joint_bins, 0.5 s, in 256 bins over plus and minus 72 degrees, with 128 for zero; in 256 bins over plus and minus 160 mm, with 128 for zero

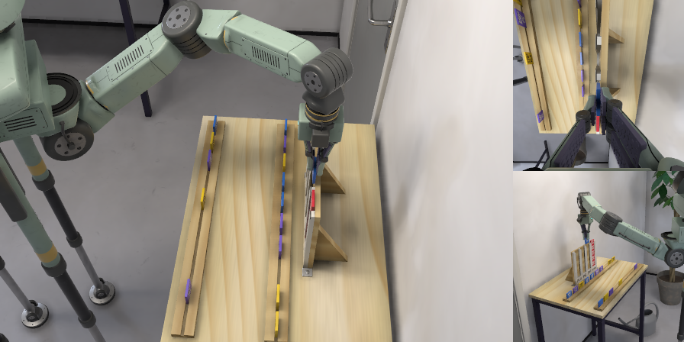R joints -10 119 87 72 63 101 -133, 718 -283 269, 0 0 -100, 92 -38 0, 5. Torso joints 618. Base. Camera 368 -939 1156, 20 59 -78, 95 -32 0

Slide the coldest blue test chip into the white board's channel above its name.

126 126 129 133 129 124 126 0 128 128 128 128
